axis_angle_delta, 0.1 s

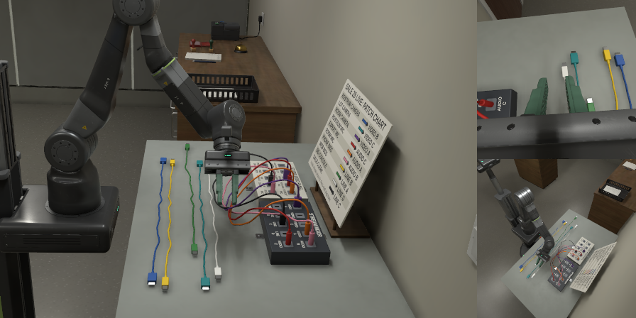R 474 -243 1022, -1 -72 -70, -100 0 0, 24. Base. Camera 369 -1478 1664, 9 91 -39, 100 -8 6

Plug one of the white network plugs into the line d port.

position: -1.9 -1.3 -3.2; rotation: -0.99 0.00 0.10 5.0
base: 0.0 0.0 0.0
